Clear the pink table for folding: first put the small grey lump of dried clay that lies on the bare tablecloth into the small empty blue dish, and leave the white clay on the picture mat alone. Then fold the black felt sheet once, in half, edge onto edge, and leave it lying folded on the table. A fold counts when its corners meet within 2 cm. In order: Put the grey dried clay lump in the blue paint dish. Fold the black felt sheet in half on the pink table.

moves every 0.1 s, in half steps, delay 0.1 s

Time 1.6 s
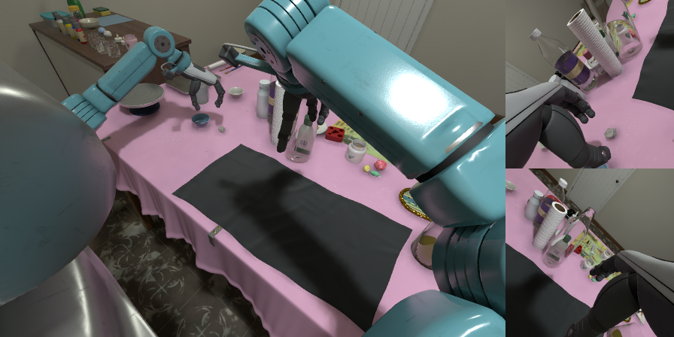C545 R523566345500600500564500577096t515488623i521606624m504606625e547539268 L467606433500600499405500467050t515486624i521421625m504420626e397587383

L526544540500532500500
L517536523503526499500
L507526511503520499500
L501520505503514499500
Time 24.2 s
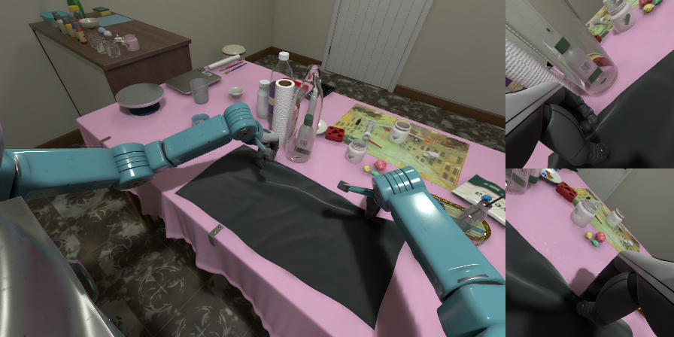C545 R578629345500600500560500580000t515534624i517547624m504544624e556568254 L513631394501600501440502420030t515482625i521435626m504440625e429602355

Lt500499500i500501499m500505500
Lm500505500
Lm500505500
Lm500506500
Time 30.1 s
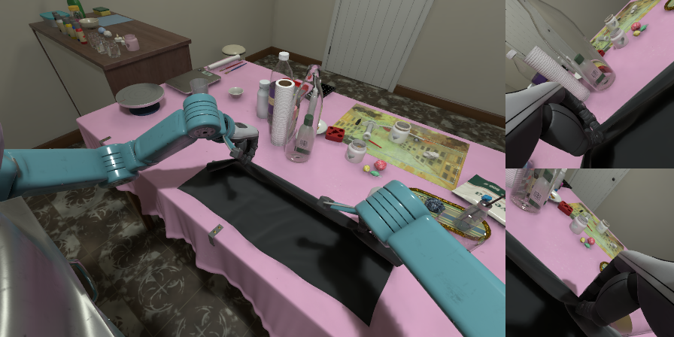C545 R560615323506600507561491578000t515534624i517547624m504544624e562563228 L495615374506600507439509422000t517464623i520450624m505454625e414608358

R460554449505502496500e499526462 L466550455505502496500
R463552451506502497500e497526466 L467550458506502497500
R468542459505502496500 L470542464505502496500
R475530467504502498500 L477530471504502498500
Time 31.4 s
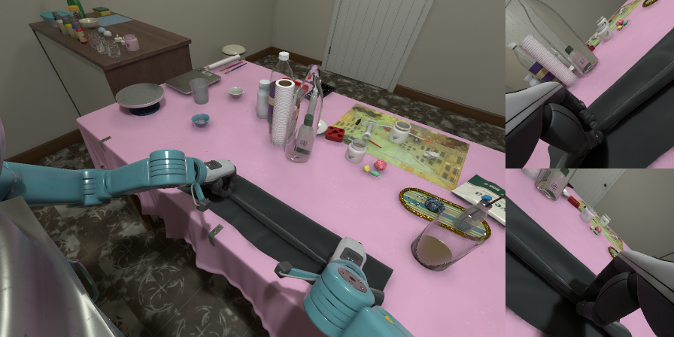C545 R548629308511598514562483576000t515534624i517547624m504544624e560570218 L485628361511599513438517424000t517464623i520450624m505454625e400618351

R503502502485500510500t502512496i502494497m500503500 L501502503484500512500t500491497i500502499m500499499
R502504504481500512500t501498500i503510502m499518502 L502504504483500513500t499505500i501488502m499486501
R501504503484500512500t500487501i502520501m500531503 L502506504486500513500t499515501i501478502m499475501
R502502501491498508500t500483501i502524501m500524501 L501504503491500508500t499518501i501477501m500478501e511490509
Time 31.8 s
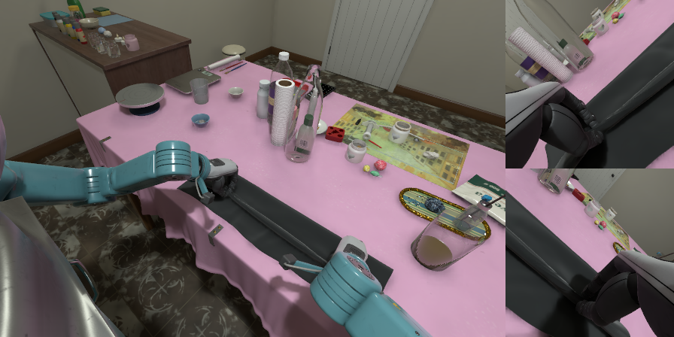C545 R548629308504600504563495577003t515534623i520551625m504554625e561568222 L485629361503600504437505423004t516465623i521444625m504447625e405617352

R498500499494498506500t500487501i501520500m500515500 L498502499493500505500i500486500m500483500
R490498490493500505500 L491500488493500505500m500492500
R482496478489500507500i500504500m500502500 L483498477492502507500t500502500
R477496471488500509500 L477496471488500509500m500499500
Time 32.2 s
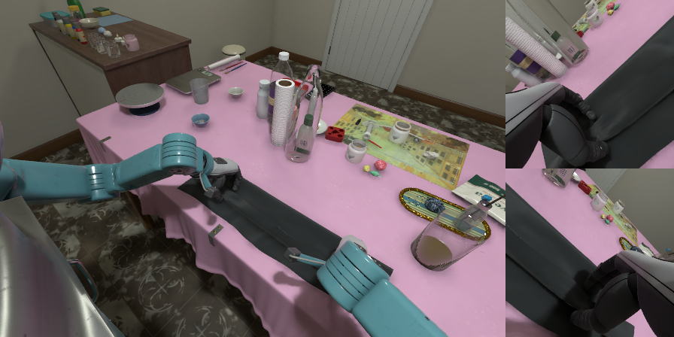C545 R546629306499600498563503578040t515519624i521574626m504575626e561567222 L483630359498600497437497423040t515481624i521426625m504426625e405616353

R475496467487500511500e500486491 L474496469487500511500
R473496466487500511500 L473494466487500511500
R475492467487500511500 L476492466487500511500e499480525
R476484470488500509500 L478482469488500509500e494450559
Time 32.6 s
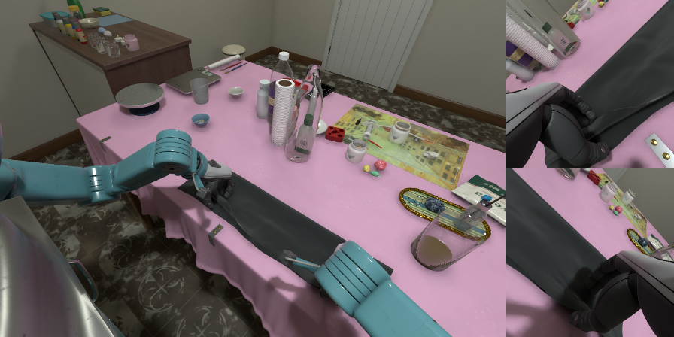C545 R541628299491599489562514577041t515519624i521575626m504575626e561565220 L477628352491599488437485424041t515481624i521426625m504425625e406615353

R482470476492500507500 L480470479492500507500e494430570
R495450476 L486452485e502418568
R512434475 L492434491e512406564
R529420473 L498418499e518398557
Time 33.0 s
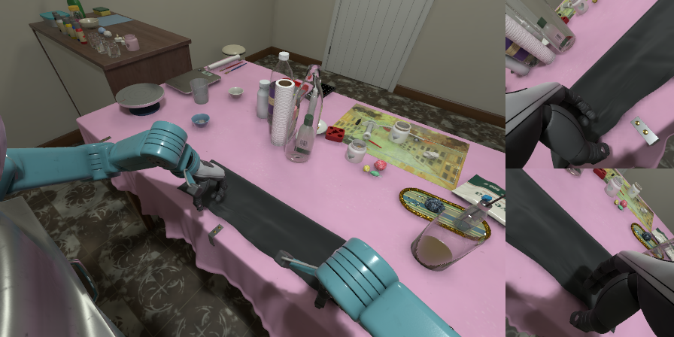C545 R538620293487598484562520576041t515519624i521575626m504575626e561561215 L474621347487598484438480425041t515481624i521426625m504425625e407598368

R542414471 L502412504e520398546
R547420469 L504420505e517414531
R545438473 L504436505e512434519
R528464484 L502464504e508464509
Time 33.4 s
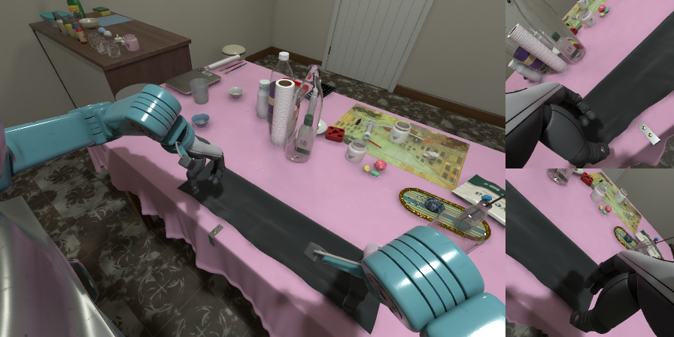C545 R547603287487598484562520576041t515519625i521575626m504575626e558555205 L474604348487598484438479424041t515481624i521426625m504425625e410580375

R510488494 L501488503
hold
hold
hold
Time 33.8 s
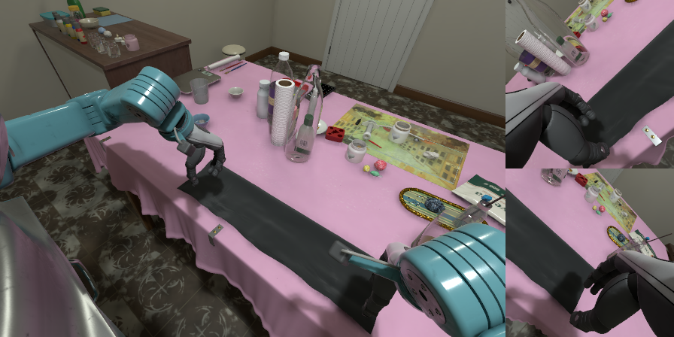C545 R549600286487598484562521576041t515519625i521575626m504575626e558555204 L474601348487598484438479425041t515481624i521426625m504425625e411579375

hold
hold
hold
hold
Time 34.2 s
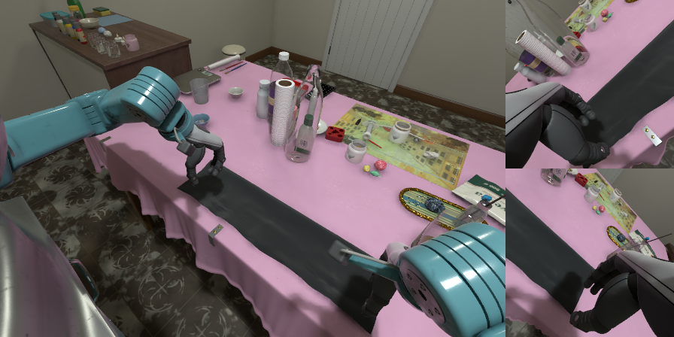C545 R549600286487598484562521576041t515519625i521575626m504575626e558555204 L474601348487598484438479425041t515481624i521426625m504425625e411579375

hold
hold
hold
hold
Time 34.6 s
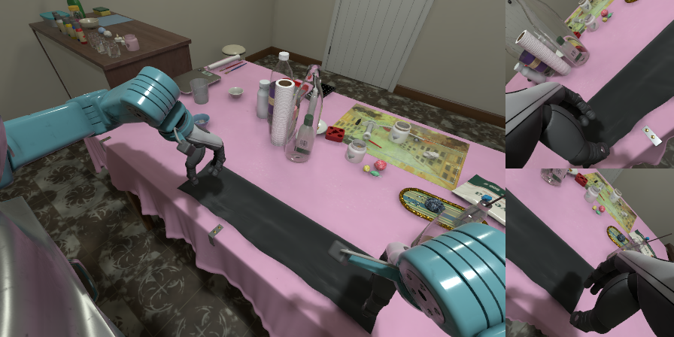C545 R549601286487598484562521576041t515519624i521575626m504575626e558555204 L474601348487598484438479425041t515481624i521426625m504425625e411579375

done
